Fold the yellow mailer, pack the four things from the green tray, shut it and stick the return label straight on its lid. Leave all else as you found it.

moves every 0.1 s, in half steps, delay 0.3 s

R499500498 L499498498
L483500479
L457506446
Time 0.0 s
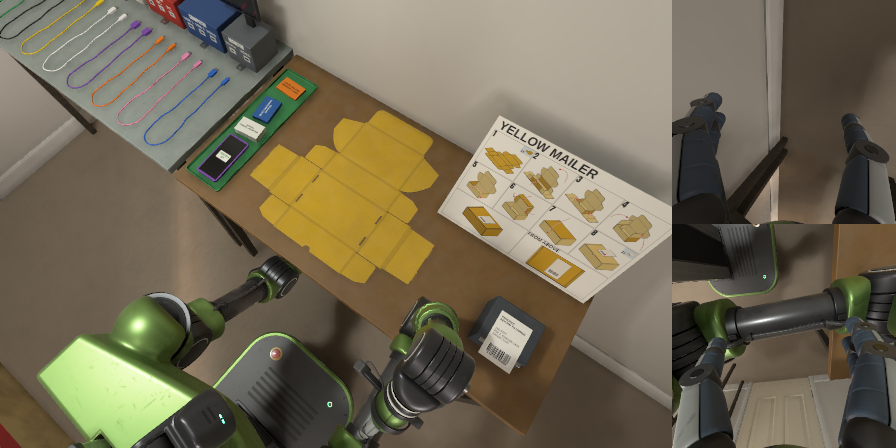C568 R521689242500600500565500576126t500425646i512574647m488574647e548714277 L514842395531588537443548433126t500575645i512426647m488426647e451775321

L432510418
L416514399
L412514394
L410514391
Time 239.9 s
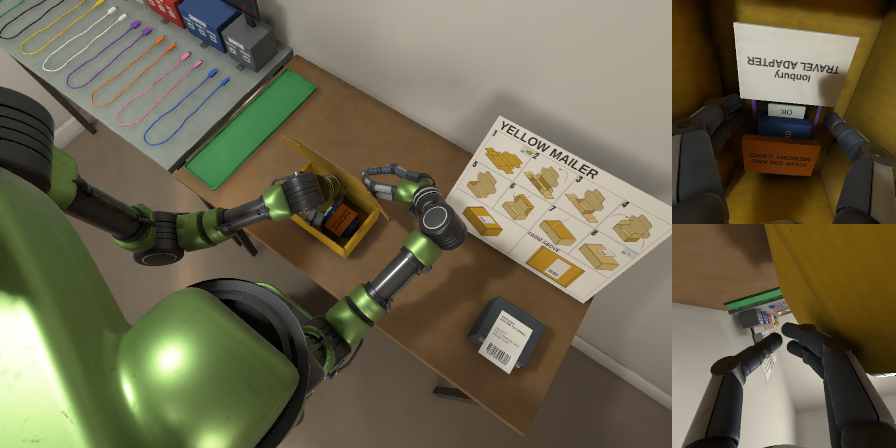C568 R518693362423537552439482423000t500490646i512505646m488509647e488692264 L491732355500600499561501579090t500554646i512447647m488447647e398693322

Rt500521488i500484492m500484492
Rt500514493i500489495m500490495
R498500499t500506497i500494497m500496498
Rt500499500i500501500m500501500 Lt500506498
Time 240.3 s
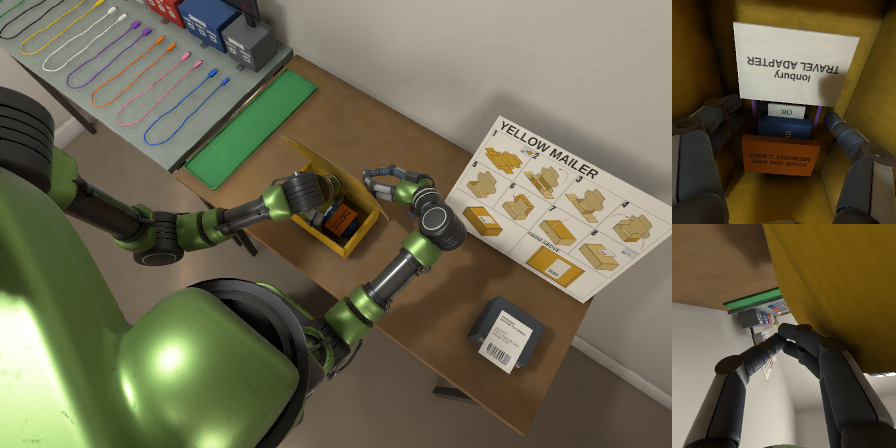C568 R517693362423537552439482423000t500496644i512502645m488503645e488692264 L491732355500600499561501579090t500554646i512447647m488446647e398693322

Rt500498500m500502500
Rt500499500m500501500
Lt500506499
hold
R509500505t500497501i500504501m500503501 Li500493499
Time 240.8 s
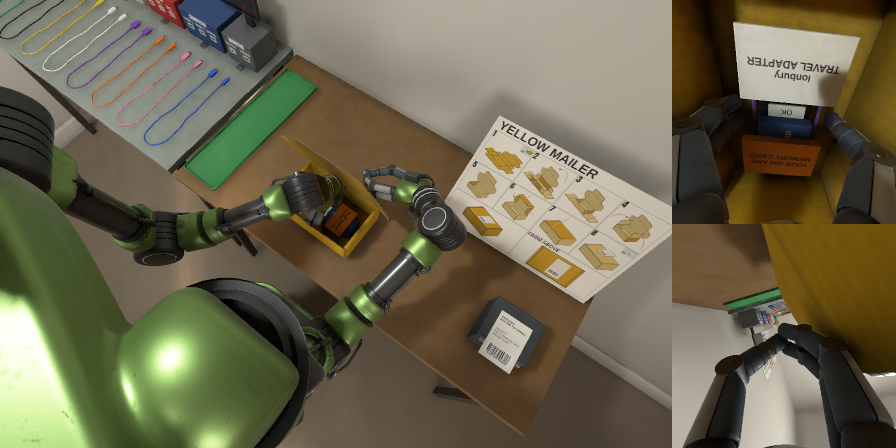C568 R518693362423537552439482423000t500495644i512502646m488504645e488692264 L491732355500600499561501579090t500554645i512447647m488447647e398693322

R528504512498500501500t500483503i500517503m500517503
R554510515495500503500t500471502i500530502m500526502
R578516512490500506500t500470500i500533500m500528500
R592522499487500509500t500478499i500527498m500522499 Lt500507500
R599526482484500512500i500522497m500514499
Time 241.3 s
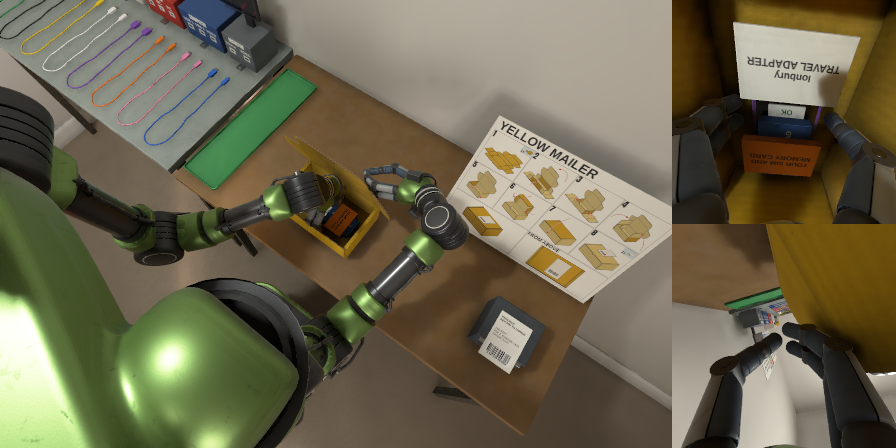C568 R521693363423537552440481423021t500479647i512516648m488518648e491691266 L491732355500600499561501579091t500554645i512447647m488447647e399693322

R591528472484500512500t500496499i500516497
R578524468485502510500t500499500i500505499
R557518475490502507500i500496501
R533510485493500504500 Lt500504500
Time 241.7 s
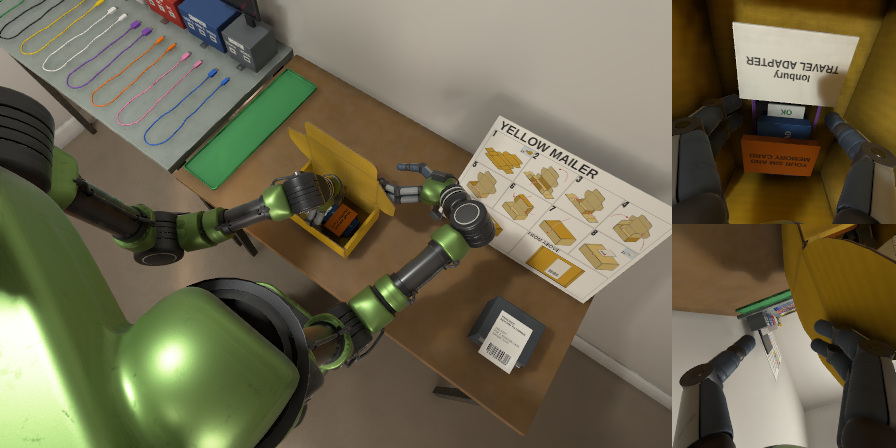C568 R536698362420536549441471424068t500458645i512546645m488540647e501688271 L491732355500600499561501579093t500556645i512446646m488446646e398693322

Ri500495501 Li500494500
R503500497
Lt500502500i500497500m500499500
Lt500496500i500503500m500504500
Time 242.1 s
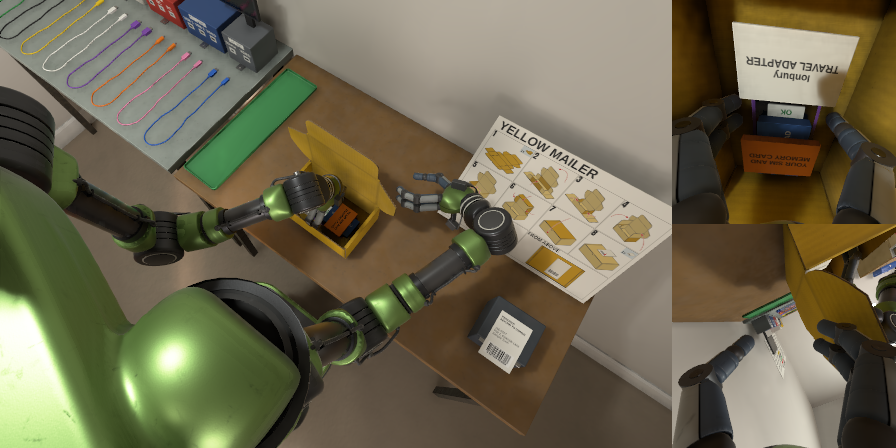C568 R543700358419535547442466426067t500458646i512542646m488541647e506686272 L491732355500600499561501579093t500556646i512446646m488446646e398693322

Lt500492500i500507500m500507500
R492500483t500505500i500495500m500495500
R480500455 Li500505501m500504501
R456502429t500505500i500495500m500495500 Lt500493501i500503501m500502501
R426504417t500505500i500495500m500495500 Lt500495501i500501501m500500501
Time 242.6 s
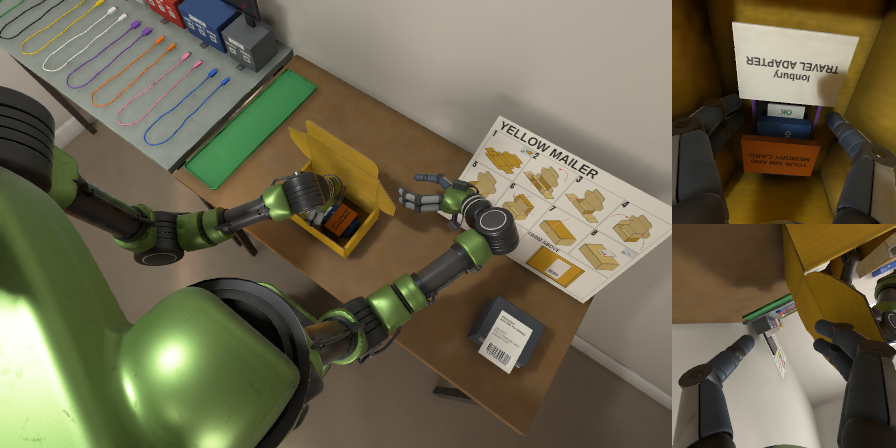C568 R543700358419535547442466426066t500458646i512541646m488540647e506686272 L491732355500600499561501579091t500556645i512447646m488449646e398693322

R408500430507500496500t500505500i500495500m500495500 Lt500497500
R397490458518500486500t500505500i500495500m500495500 Lm500499500
R403480491524500482500t500505500i500496501m500495500 Lt500498500i500499500
R411474521521498483500t500505500i500496501m500496501 L496512499499500502500m500498500
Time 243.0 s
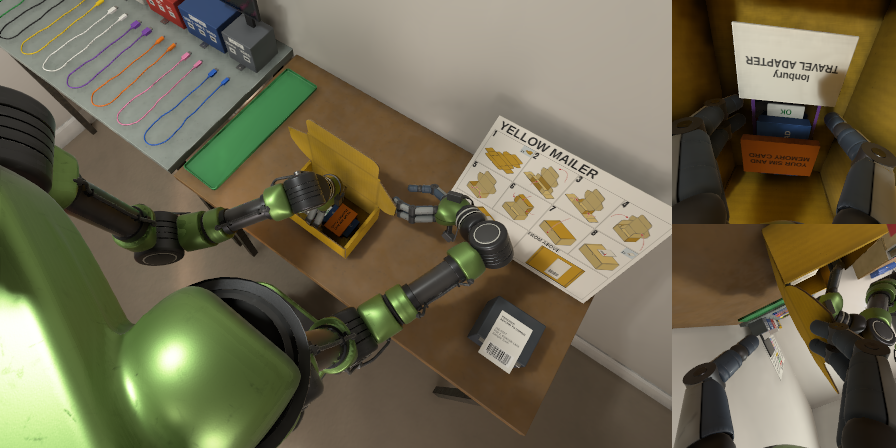C568 R536700348419536547442466426053t500465646i512534646m488534647e495691264 L491732355500600499561501579089t500555645i512448647m488449647e398693322

R425474539516498488500t500505500i500495500m500497501
R443476548t500505500i500494500m500497501 Lt500499500
R460480547t500501500i500494500m500496501
R472486542i500495500m500501500
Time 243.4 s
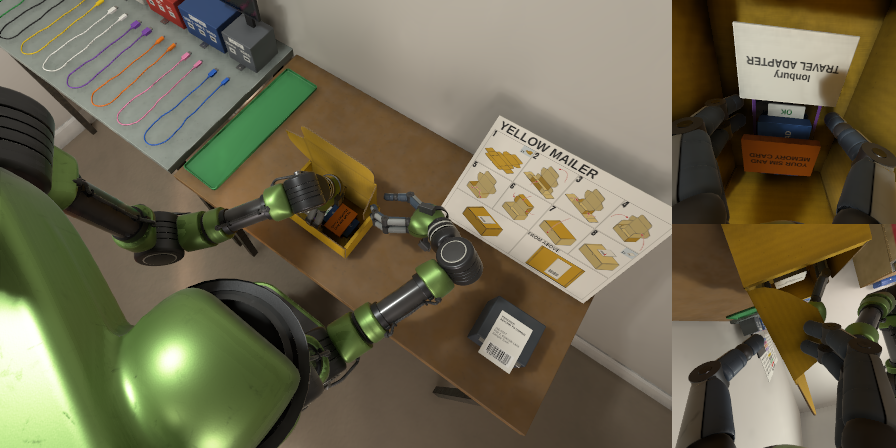C568 R522698346423537551439479423039t500471646i512528647m488524646e483693258 L491732355500600499561501579089t500555645i512449647m488449647e399693323

R482490534i500494500m500501500
R487494525i500494500
R490494520i500494500 Lm500498500
R494496515i500494500
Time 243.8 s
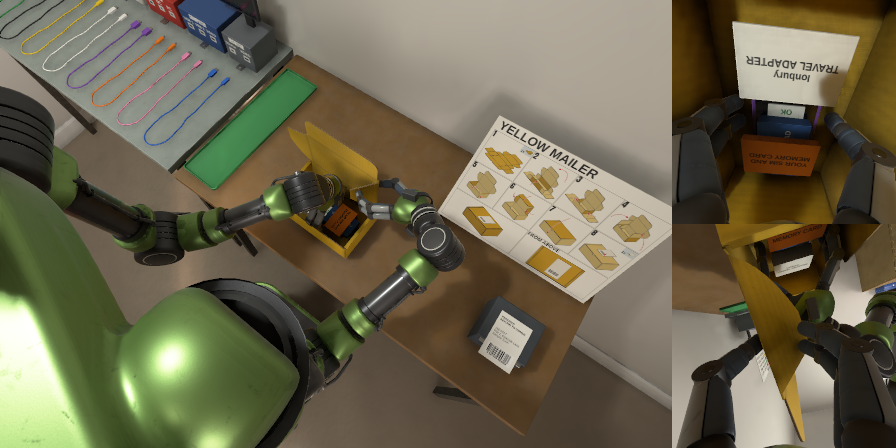C568 R515695353423537552439483422035t500471646i512522647m488524647e483693259 L491732355500600499561501579089t500555645i512448647m488449647e399693323

R495496511i500494500
Rt500501500i500499500
R493498502t500508498i500495498m500494499
R494498498t500512496i500493496m500491497
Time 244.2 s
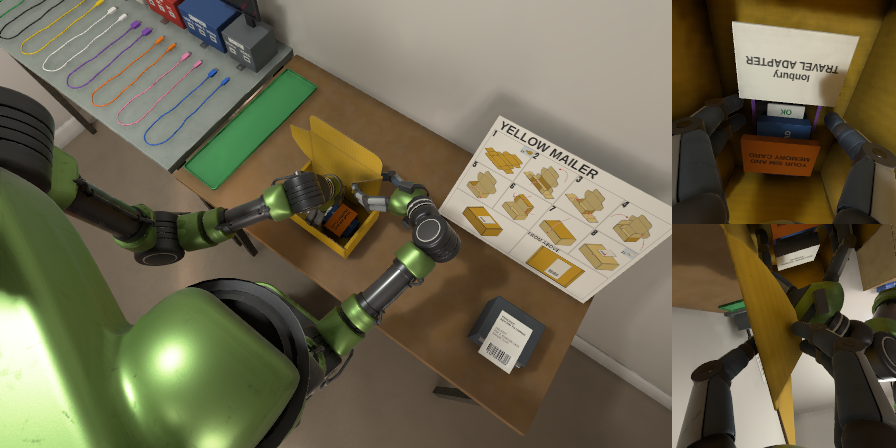C568 R514694357423537552439483422031t500471646i512515647m488524647e484693259 L491732355500600499561501579089t500554645i512448646m488449647e399693323

R493496496i500493497
R493496496t500510497i500492497m500492498
R495496495t500509498i500492498m500493499
Rt500510497i500492497m500493498
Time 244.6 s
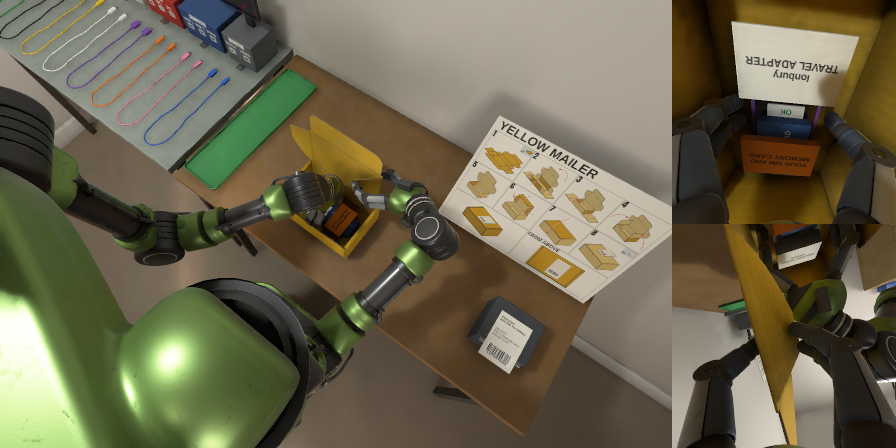C568 R514694357423537552439483422020t500478644i512511645m488519645e483693259 L491732355500600499561501579089t500554645i512448646m488449646e399693323

R499498498t500511497i500492497m500493498
Rt500511495i500492496m500493497
Rt500511495i500492496m500492497
hold
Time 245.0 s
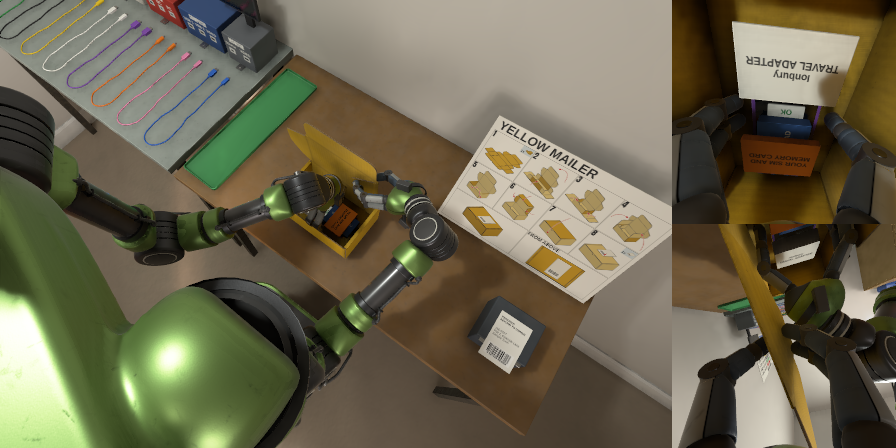C568 R513694357423537552439483422008t500484642i512504643m488513644e483693259 L491732355500600499561501579089t500555645i512448646m488449646e399693323

Rt500514494i500488495m500489496
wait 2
R499502498t500515494m500489496 L496496499
R499506498 L496476499
R499512498i500488495 L496436499
R499516498 L498404499
R499516498 L499414498
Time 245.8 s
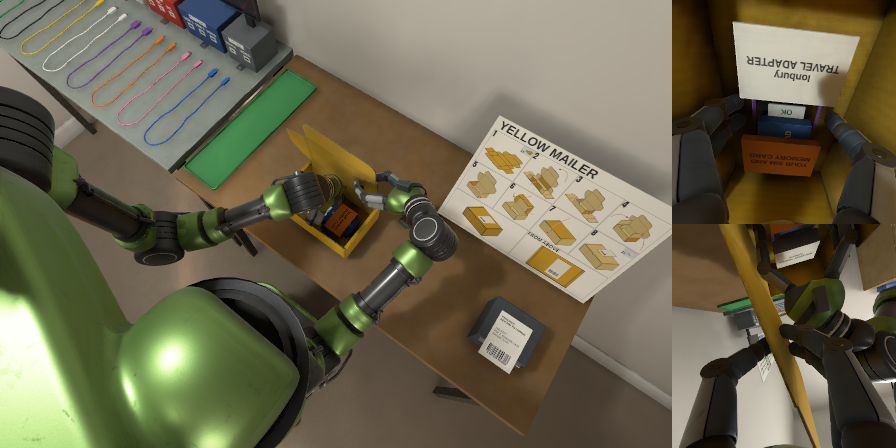C568 R513694357423537552439483422004t500486642i512503644m488511644e483693259 L491731355499600499561502579089t500554645i512448647m488448647e399693323

L500446500t500501500
Ri500487494m500487495
hold
Lt500503500i500498500m500499500
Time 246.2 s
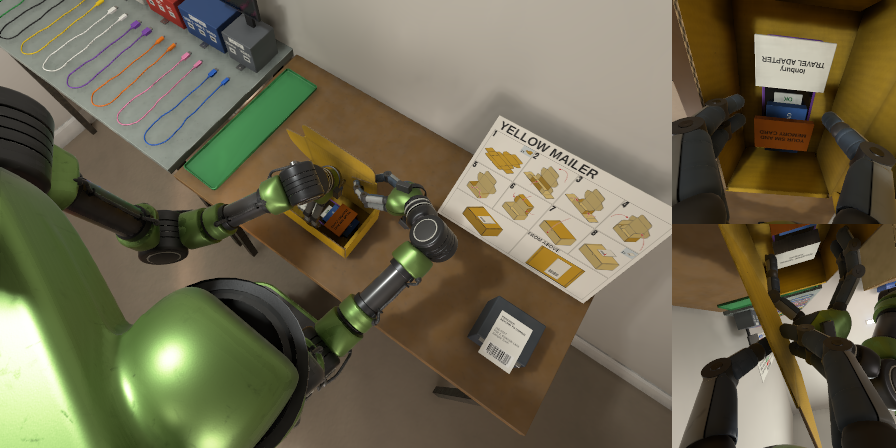C568 R513694357423537552439483422004t500486642i512503644m488511644e483693259 L491720355499600498561502579086t500552646i512449647m488449647e401692323

Li500499500m500499500
Rt500516493m500488495 L500488500t500497500i500504500m500504500
L483454495502494494500t500489500i500511500m500512500
L463414492502490486500i500511500m500511500
L441388494499482481500t500495500i500505500m500505500
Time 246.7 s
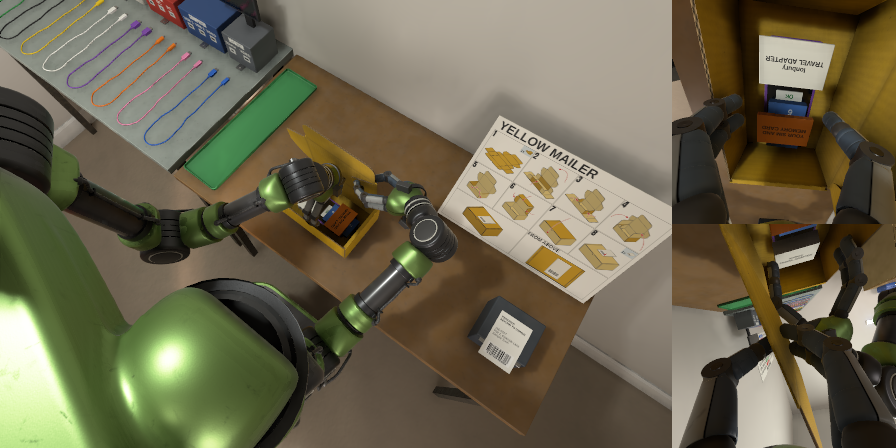C568 R513694357423537552439484422004t500486642i512503644m488511644e483693259 L491719355499600498561502579089t500553646i512447647m488447647e402692323

L427376502496476478500t500486498i500511499m500511499
L421376521491470474500t500498500i500502500m500502500
L418382539483466472500
L423394566478464469500
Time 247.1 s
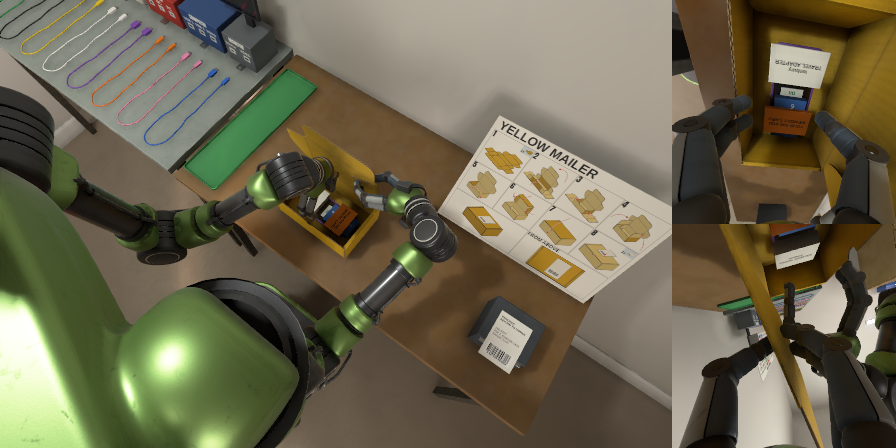C568 R513694357423537552440484422004t500487642i512504645m488512644e483693259 L487708354505600499558498582069t500544646i512457647m488457647e399693323

L431408589474464468500m500498500
L446424611472468465500
L455440629472476465500
L467456640474486466500
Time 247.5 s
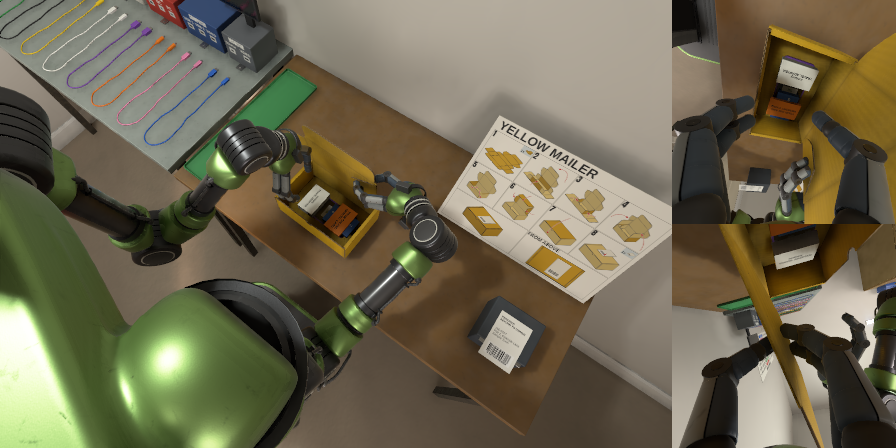C568 R513694356423537552440484422004t500487642i512504645m488512644e483693259 L473688361523597492540498592064t500541646i512459647m488460647e397693324

L475470647477494464500
L483484649479504463500
L492498645480512459500
L503514630480518459500
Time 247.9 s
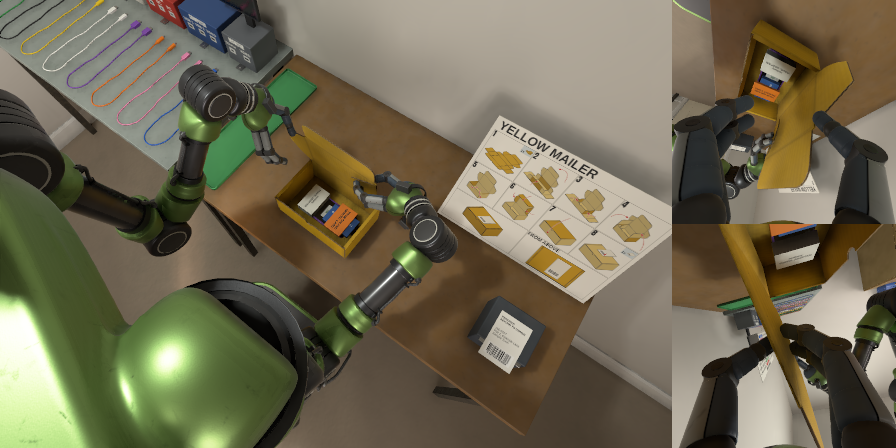C568 R513694357423537552439484422004t500487642i512504645m488512644e483693259 L467678381542589481529507596065t500541646i512459647m488459647e400692334

L518532607480524461500
L535554574481528465500
L554574544479532471500
L568594509479532478500
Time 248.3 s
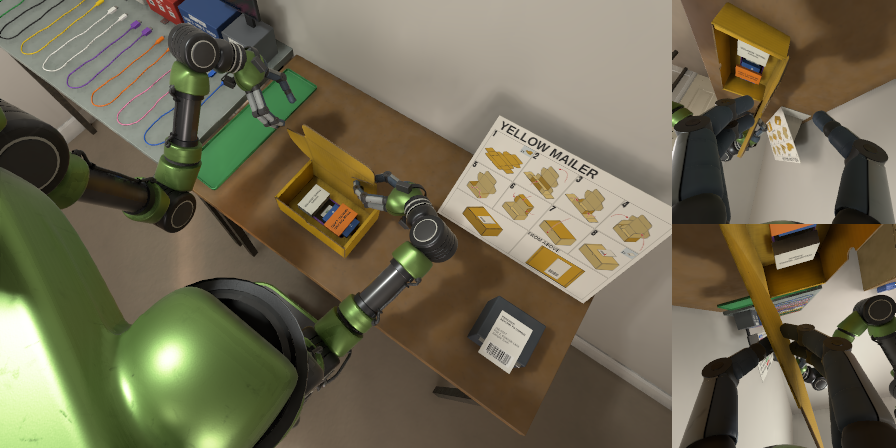C568 R513694357423537552439484422004t500487642i512504645m488512644e483693259 L467677400556577470535511593065t500541646i512459647m488459647e400690343

L573602485480532484500
L557580477484524489500
L535548481
hold
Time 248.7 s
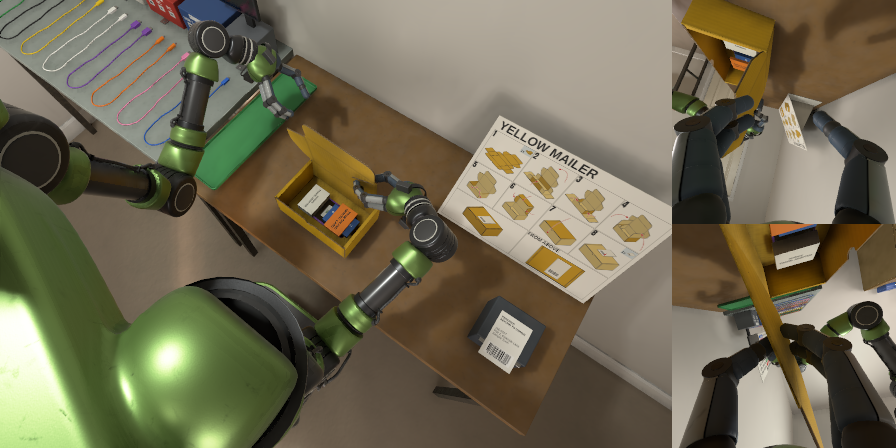C568 R513694357423537552439484422004t500487642i512504645m488512644e483693259 L474687410561562451552514584065t500541646i512459647m488459647e401687350

hold
hold
hold
hold
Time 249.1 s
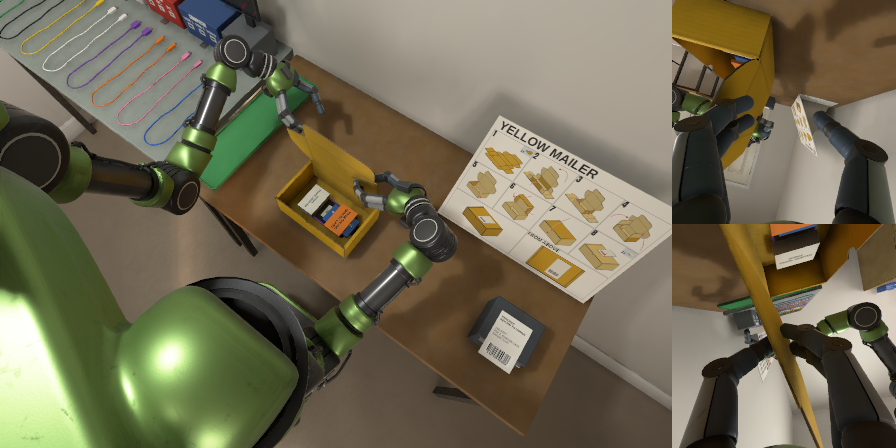C568 R513694357423537552439484422004t500487642i512504645m488512644e483693259 L480697407558556441561518577065t500541646i512459647m488459647e403687351

hold
L502500499
L504500499
hold
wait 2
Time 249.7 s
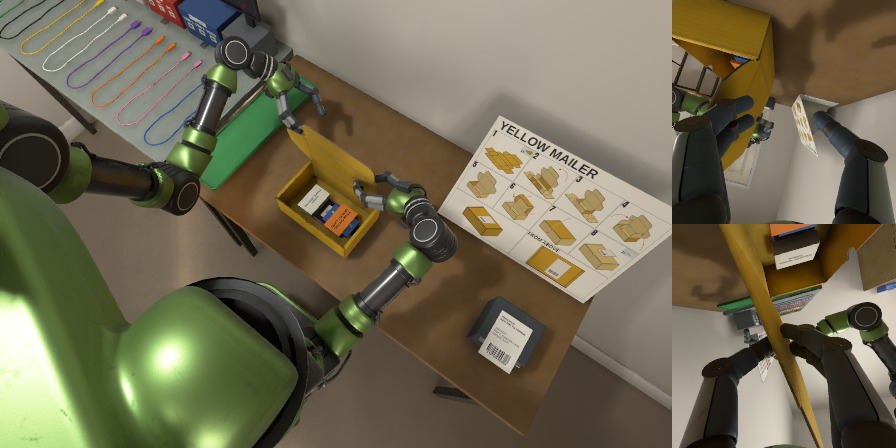C568 R513694357423537552439484422004t500487642i512504645m488512644e483693259 L481697407558556441561517577065t500541646i512459647m488459647e403687351

L478510481480496496500t500496500i500504500m500504500
L455518460462494493500t500495500i500505500m500505500
L443524430453492491500t500495500i500505500m500505500
L447518408460492489500t500495500i500505500m500505500
L473504397484494483500t500494500i500505500m500505500
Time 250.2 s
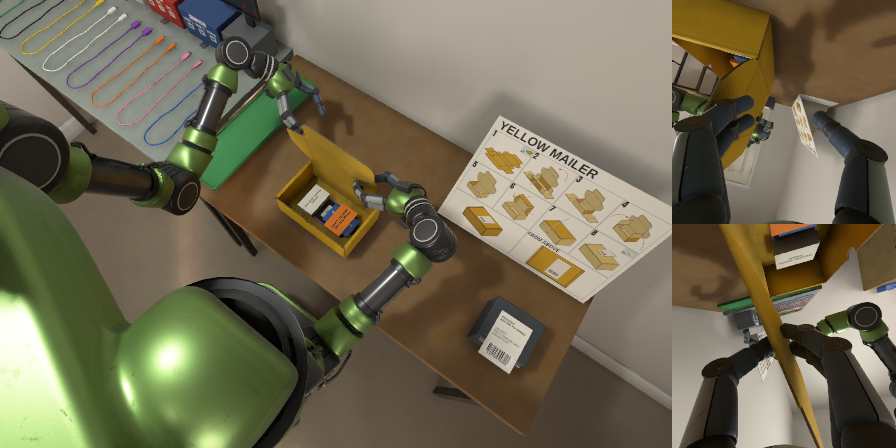C568 R513694357423537552439484422004t500487642i512504645m488512644e483693259 L481697406558555440561518577064t500541646i512460647m488460647e403687351

L500490398508498477500t500494500i500505500m500505500
L526482408519500478500t500494499i500505500m500505500
L543480421517500484500t500494500i500505500m500504501
L552480440t500494500i500505500m500503501
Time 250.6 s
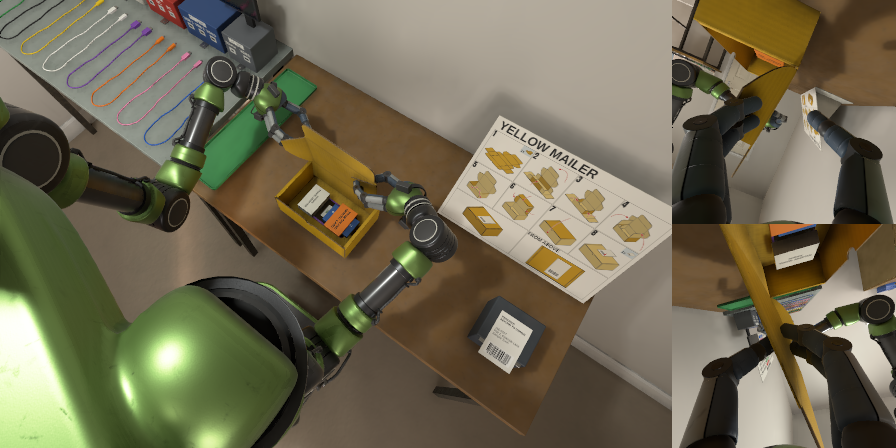C568 R513694357423537552440483422004t500487642i512504645m488512644e483693259 L473700394564538433559531574049t500534646i512469646m488467646e396691339

L553482459505500495500t500495500i500505500m500503501
L547484474t500499500i500505500m500504501
L540488484i500505500m500499500
L533490493i500505500m500498500
